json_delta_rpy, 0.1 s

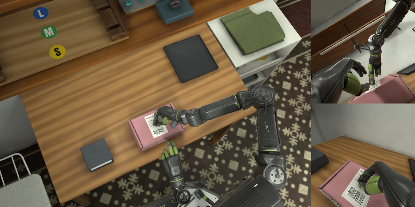R 532 -94 92, 6 49 -87, 99 -10 1, 0, tips 16 41 124, 24 50 126, 6 48 124, -10 41 61, -22 40 55. L 402 -60 125, 81 -42 -41, -40 11 -91, 25, tips 15 -27 125, 23 -67 126, 6 -67 126, -10 -40 66, -21 -39 60. Base. Camera 241 292 1526, 24 -29 -93, -66 -75 6

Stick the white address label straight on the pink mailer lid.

{"right": {"position": {"x": 0.3, "y": -0.1, "z": 2.5}}, "left": {"position": {"x": -0.5, "y": 0.3, "z": 0.0}, "grip": 0.27}}
